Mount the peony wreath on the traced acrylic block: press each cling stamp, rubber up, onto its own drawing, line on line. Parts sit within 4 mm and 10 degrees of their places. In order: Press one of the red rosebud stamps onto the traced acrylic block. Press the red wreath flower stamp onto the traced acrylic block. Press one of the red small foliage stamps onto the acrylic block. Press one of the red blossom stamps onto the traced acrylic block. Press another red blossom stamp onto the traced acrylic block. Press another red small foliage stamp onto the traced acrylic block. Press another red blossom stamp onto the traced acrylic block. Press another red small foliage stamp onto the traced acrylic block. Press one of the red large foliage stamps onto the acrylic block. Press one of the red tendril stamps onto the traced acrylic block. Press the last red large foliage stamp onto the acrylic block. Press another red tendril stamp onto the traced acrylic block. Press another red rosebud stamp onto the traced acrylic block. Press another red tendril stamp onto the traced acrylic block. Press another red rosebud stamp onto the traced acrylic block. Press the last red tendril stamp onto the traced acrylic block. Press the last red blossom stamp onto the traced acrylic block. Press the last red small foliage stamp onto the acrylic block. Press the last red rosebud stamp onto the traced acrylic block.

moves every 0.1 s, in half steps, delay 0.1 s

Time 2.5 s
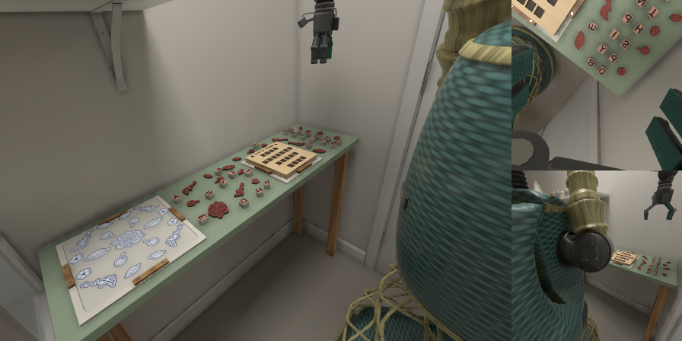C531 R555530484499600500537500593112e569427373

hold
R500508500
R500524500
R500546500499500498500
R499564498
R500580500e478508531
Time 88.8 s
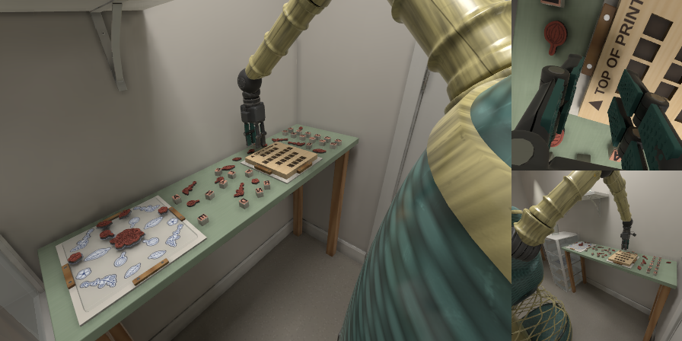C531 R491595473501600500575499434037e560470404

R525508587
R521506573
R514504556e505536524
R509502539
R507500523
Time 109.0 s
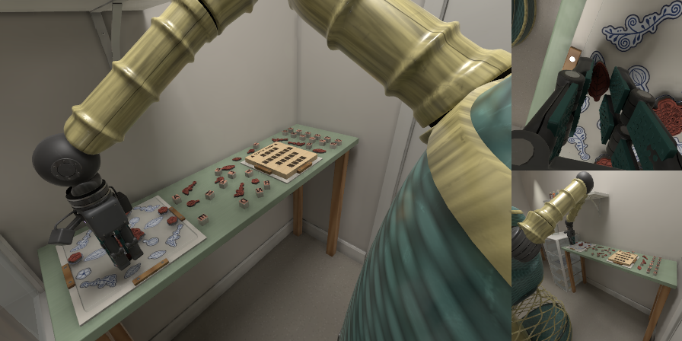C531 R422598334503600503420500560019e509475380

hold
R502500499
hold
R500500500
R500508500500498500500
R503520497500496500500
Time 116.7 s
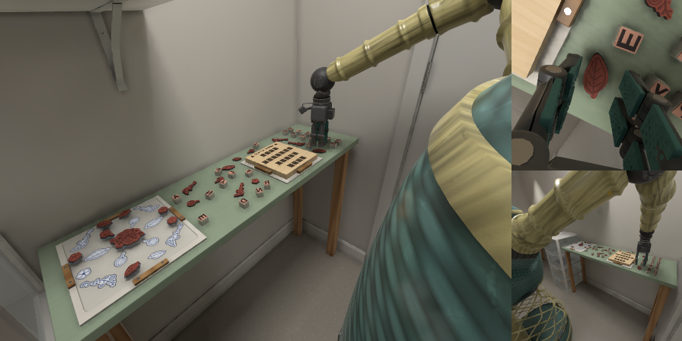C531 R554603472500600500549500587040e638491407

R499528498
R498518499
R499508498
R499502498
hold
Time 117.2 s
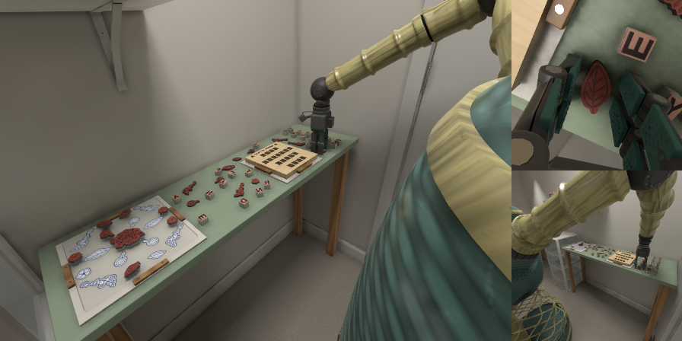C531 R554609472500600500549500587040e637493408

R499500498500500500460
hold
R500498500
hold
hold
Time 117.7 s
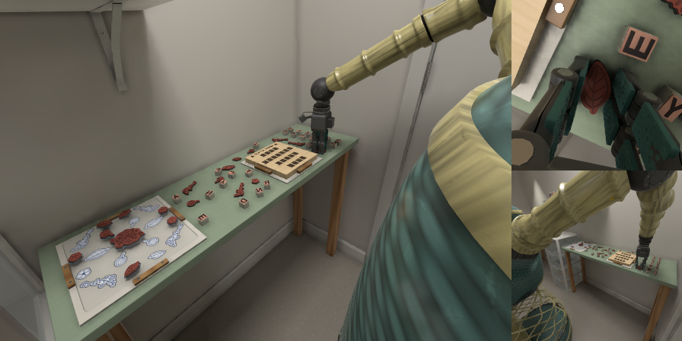C531 R554609472500600500549500587026e637493408

hold
R499486498
R498470499
R497456497500498500500e509488489
R492450494e509488489
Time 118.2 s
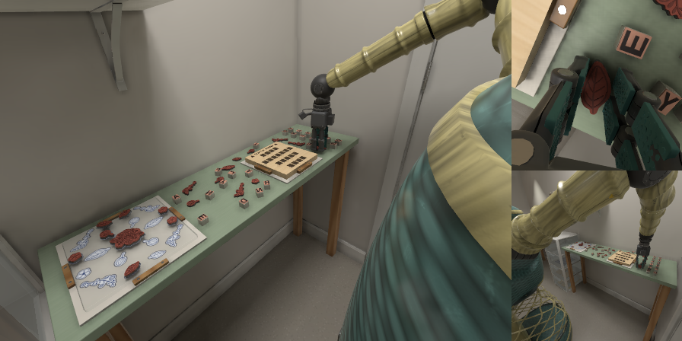C531 R554604472500600500549500587026e638491407

R479458483500494500500e498484492
R462468469500490500500e484478496
R443480454500488500500e473478499
R430488443500488500500e462478505
R420492437500486500500e454476507
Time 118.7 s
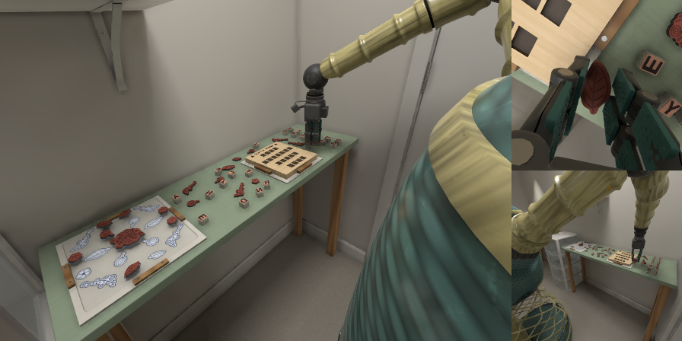C531 R542596462500600501541500591026e633485406

R417492434501486502500e448476508
R414492431499486502500e446476507
R414492431499486502500e440476507
R414492431499486502500e437478505
R412492431499486502500e433478505
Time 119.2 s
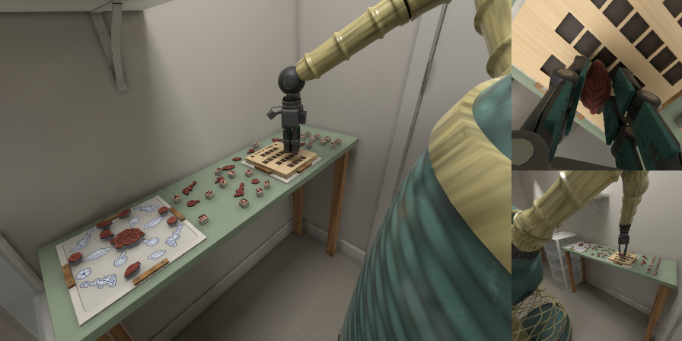C531 R519595444499600501528500596026e616477408

R412494431501486502500e430480503
R414496431501486502500e428482502
R414494431499486502500e425482500
R414494431499486502500e423484499
R412496431499486502500e420488498
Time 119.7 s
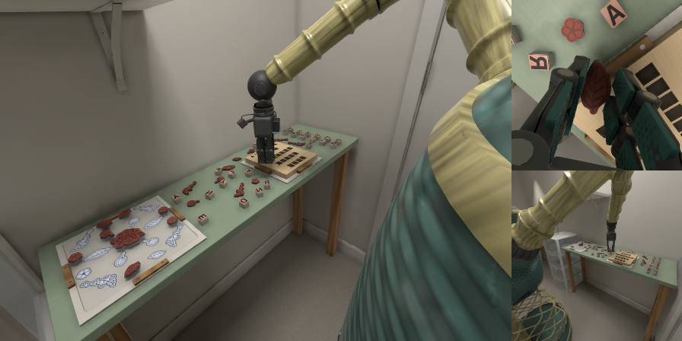C531 R495593425499600501515499599026e595471408

R412498431499486502500e419490494
R414498431499486502500e419490492
R414498431499486502500e419494492
R412498431501486502500e416496491
R412500433501486502500e415498487
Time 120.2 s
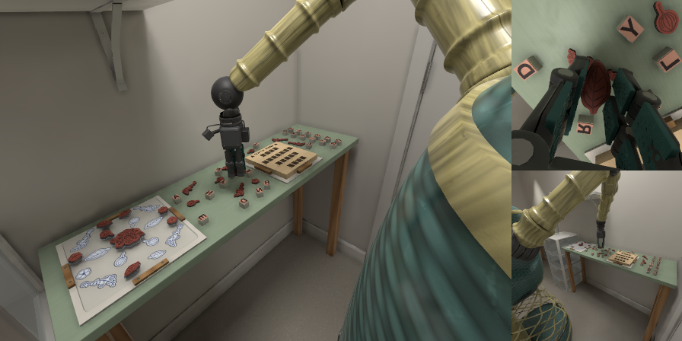C531 R471593407498600500502500600026e571468405

R412500433499486502500e417500484
R414500433499486502500e418504482
R416502430501486502500e417506480
R414502431501486502500e417508478
R414502433499486502500e416510476
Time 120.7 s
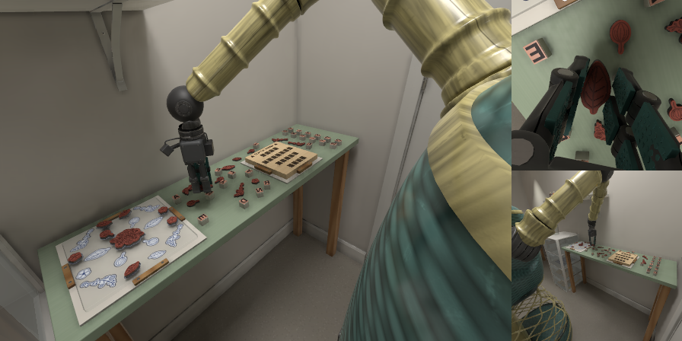C531 R447594388498600500488499599026e547469400

R414504433499486502500e418514475
R414504433499486502500e420518473
R414506433501486502500e421520470
R414506433501488502500e420522469
R414506433499488502500e422524466
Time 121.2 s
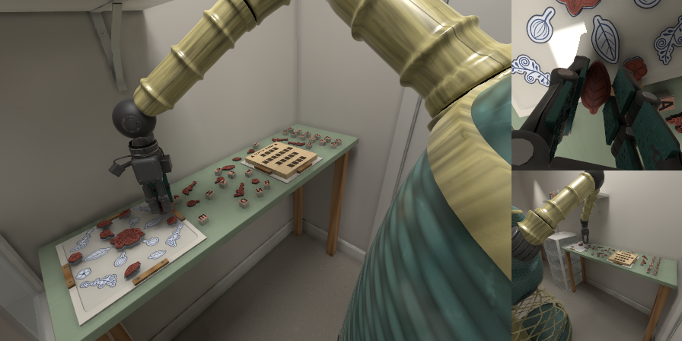C531 R423595369497600500475500597026e524474392

R414506433499486502500e423526464
R416506432501486502500e425530461
R420506437501486502500
R427506442501486502500
R441506452499486502500
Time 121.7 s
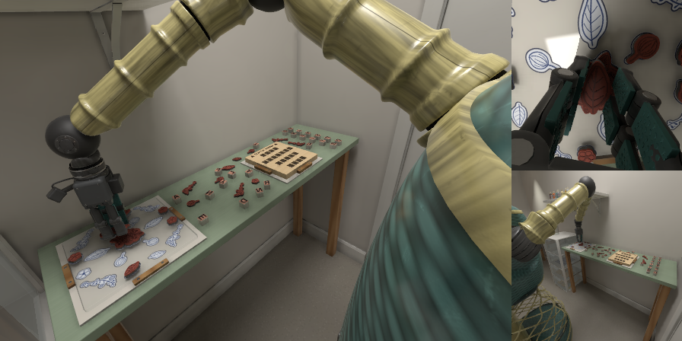C531 R401597352497600499463500593026e504482381

R452504462499488502500
R468502476501492502500e476520490
R481502485500494500500e486514496
R492500494
hold
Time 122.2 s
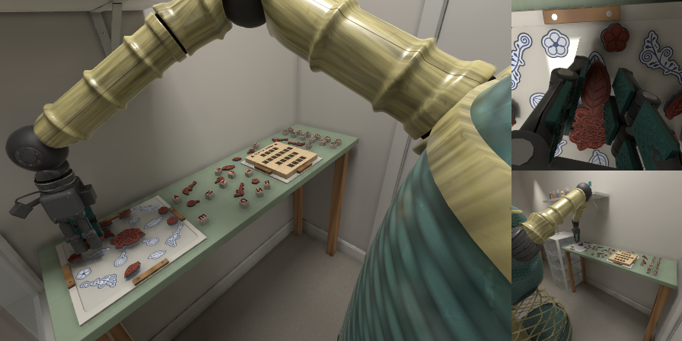C531 R393598346497600498456500590026e497486378

R500500500
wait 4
R502500499
hold
hold
R502514499
R502526499
R502528499
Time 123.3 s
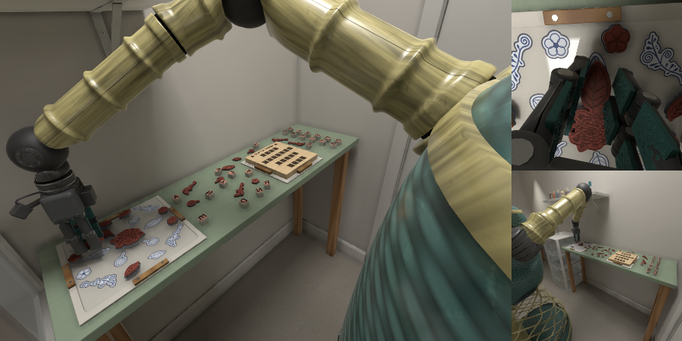C531 R393600346497600498456500590026e497487378

R502524499501498502500
R502518499
R500514500500500500500
R500512500
R500510500
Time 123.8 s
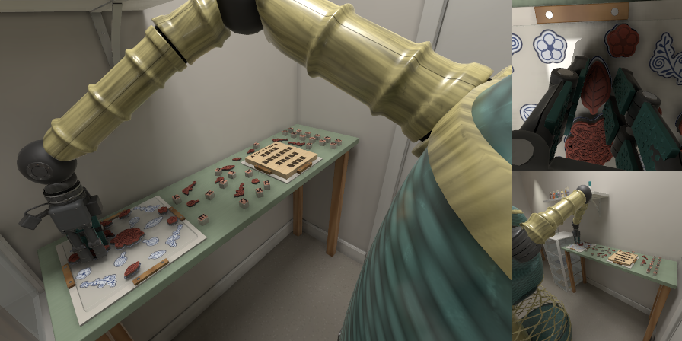C531 R393605346496600498455500589026e495489377

R500506500
R500502500500500500511
hold
hold
hold
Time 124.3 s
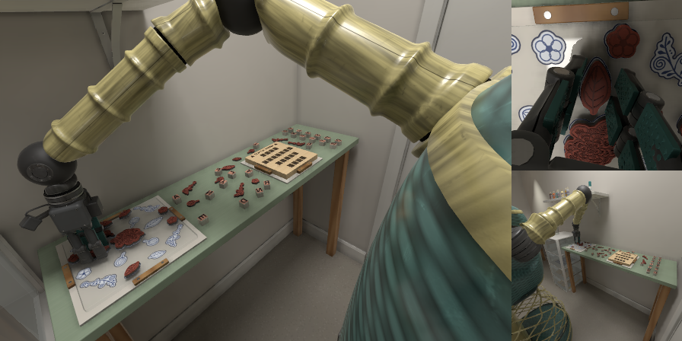C531 R393606345496600498455500590038e495489377

hold
hold
R500486500e505498505
R501472502e510492506
R507462509500502500500e519482507
R516462518500504500504
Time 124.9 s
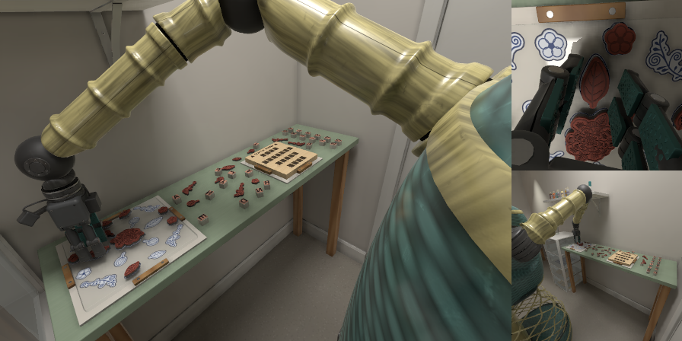C531 R394601346496600498456500590038e498487379

R527474536500506500500
R538488554500506500500
R548494567499508498500e551486540
R558494579499508498500e559488546
R563494584499508498500e563488547
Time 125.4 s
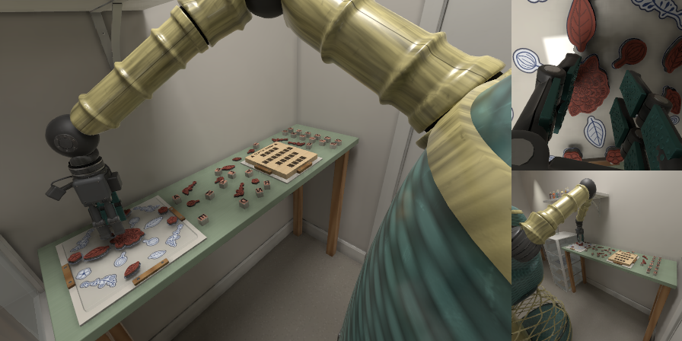C531 R405596362496600498462500592042e510482387

R564492588502508499500e567488545
R565492590502508499500e569490545
R565492590499508498500e568492541
R565494590499508498500e567494539
R564494588501508498500e569496537
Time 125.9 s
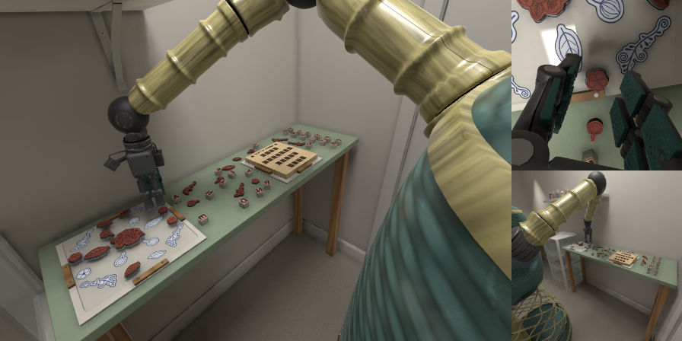C531 R423595386496600499469500595042e530479399

R564494588501508498500e568500535
R565496590501508498500e568502533
R565496590502510499500e567502531
R564496588502510499500e566504529
R564496588499508498500
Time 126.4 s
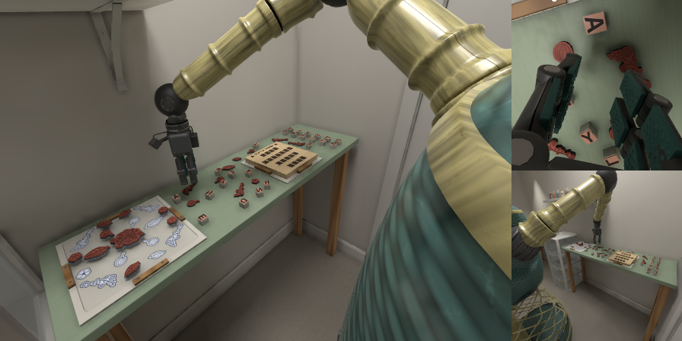C531 R442593411497600500477500597042e549480409

R565498590499508498500
R565500590501508498500e562510522
R564500588501508498500e560514522
R564500588502508499500e559514519
R565500590502508499500e557514517
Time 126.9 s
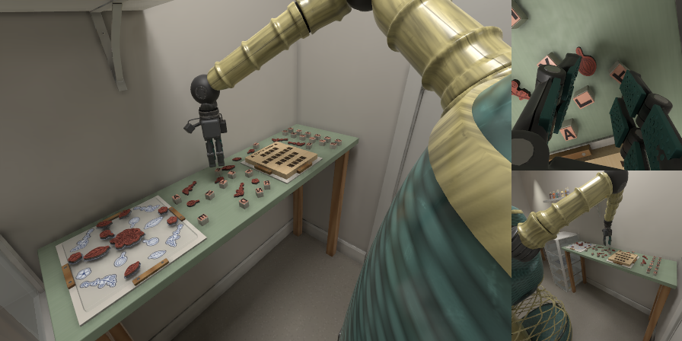C531 R460593436498600500485500599042e567484415

R565500590501508498500e552518516
R564502588501508498500e548518515
R564506586500508500500e548518514
R564502588500508500500e543520513
R567504589501508498500e541522513
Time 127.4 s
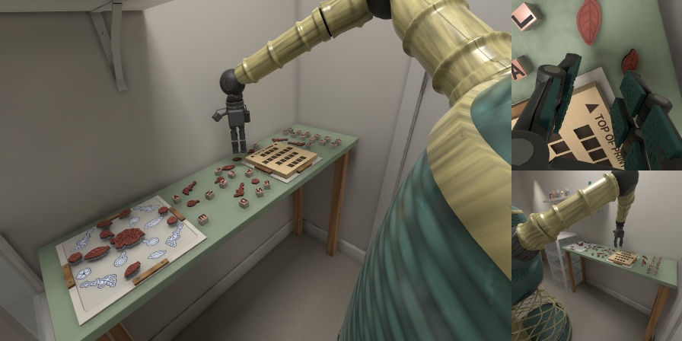C531 R478594460498600499493501600042e581489419

R564506588501508498500e537524512
R564506588501508498500e532524512
R564504588502508499500e530524510
R564504588502508499500e526524509
R564506586501508498500e520528511
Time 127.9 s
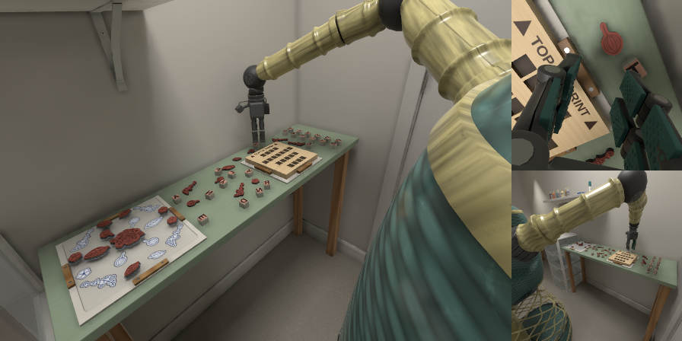C531 R496595485499600500500500600042e590496422

R558506581501508498500
R554506574502510499500
R545504562502508499500
R535502548502506499500
R524502533502506499500
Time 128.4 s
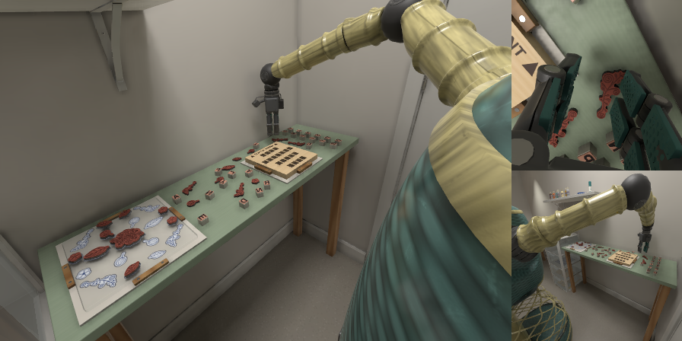C531 R510597504499600500508500600042e592502425

R516500518
R506498507
hold
hold
hold
